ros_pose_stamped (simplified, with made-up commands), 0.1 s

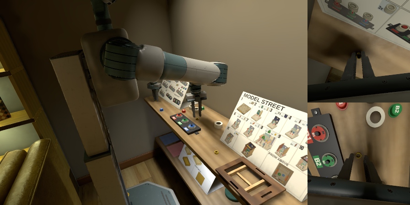R 541 157 40, 0 0 -100, 97 -26 0, 31. L 389 642 15, 0 0 -100, 62 -79 0, 15. Base. Camera 21 -786 652, 21 89 -41, 95 -29 -14
right_pose: {position: {x: 0.5406, y: 0.1572, z: 0.0402}, orientation: {x: 0.793, y: 0.610, z: 0.000, w: 0.002}}
right_gripper: {position: 0.0307}
left_pose: {position: {x: 0.3886, y: 0.6423, z: 0.0146}, orientation: {x: -0.946, y: -0.326, z: 0.001, w: 0.000}}
left_gripper: {position: 0.0151}
base: {forward: 0.0000, left: 0.0000, turn_left: 0.000}

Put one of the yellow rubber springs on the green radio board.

right_pose: {position: {x: 0.5395, y: 0.1578, z: 0.0190}, orientation: {x: 0.793, y: 0.610, z: 0.000, w: -0.004}}
left_pose: {position: {x: 0.3887, y: 0.6423, z: 0.0146}, orientation: {x: -0.946, y: -0.326, z: 0.001, w: 0.000}}
left_gripper: {position: 0.0144}
base: {forward: 0.0000, left: 0.0001, turn_left: 0.000}
